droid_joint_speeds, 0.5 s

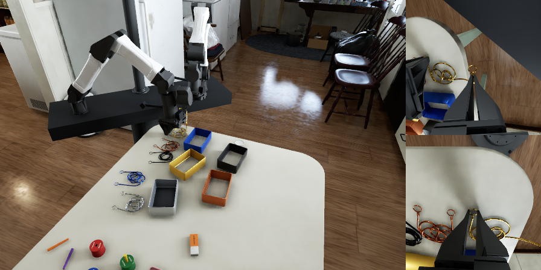R joints 52 40 87 45 92 13, 309 28 13, 10 8 -99, -63 77 0, 12. L joints 31 -15 144 38 87 73, 226 141 70, 18 -16 -97, -64 73 -24, 2. Camera 1220 -210 679, -74 33 -59, 40 92 2

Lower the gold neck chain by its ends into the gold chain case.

[-0.07, -0.28, -0.07, 0.12, -0.04, 0.15, 0.97, -0.13, -0.10, -0.36, 0.18, -0.01, -0.19, 1.00]
